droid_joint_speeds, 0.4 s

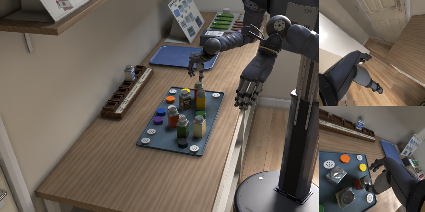R joints -36 22 18 135 -10 -108 95, 207 -449 999, 0 0 -100, -20 -98 0, 49, tips 15 15 124, 24 79 125, 6 79 125, -10 40 66, -22 39 59. L joints 76 29 -63 107 48 -99 64, 564 85 1265, 0 0 -100, -100 0 0, 96, tips 15 12 123, 21 -106 124, 4 -106 125, -13 -107 122, -28 -104 102. Torso joints 907. Base. Camera 1422 618 1882, -56 -63 -54, -71 70 -7

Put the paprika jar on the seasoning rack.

[-0.02, -0.05, -0.10, 0.05, -0.09, -0.02, 0.04, 0.49, 0.000, 0.000, 0.000, 0.000, 0.000, 0.000, 0.000, 0.000, 0.000, 0.000, 0.000, 0.000, 0.000, 0.000, 0.000, 0.00, 0.00, 0.00, 0.00, 0.00, 0.00, 0.00, 0.00, 0.000, 0.000, 0.000, 0.000, 0.000, 0.000, 0.000, 0.000, 0.000, 0.000, 0.000, 0.000, 0.000, 0.000, 0.000, 0.000, 0.000, 0.000, 0.000]
